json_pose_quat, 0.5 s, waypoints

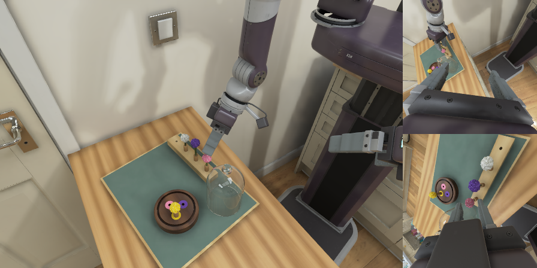R 450 -247 122, 48 -7 -87, -77 -51 -38, 37. L 374 53 300, -20 -65 -73, -69 62 -37, 94. Camera 778 92 651, -46 -53 -71, -75 67 -1
{"right": {"position": [0.450, -0.247, 0.122], "rotation": [0.094, -0.836, 0.488, -0.233], "gripper": 0.037}, "left": {"position": [0.374, 0.053, 0.300], "rotation": [0.221, 0.323, -0.873, 0.292], "gripper": 0.094}}

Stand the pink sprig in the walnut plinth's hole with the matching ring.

{"right": {"position": [0.466, -0.247, 0.094], "rotation": [0.095, -0.839, 0.483, -0.231], "gripper": 0.031}}
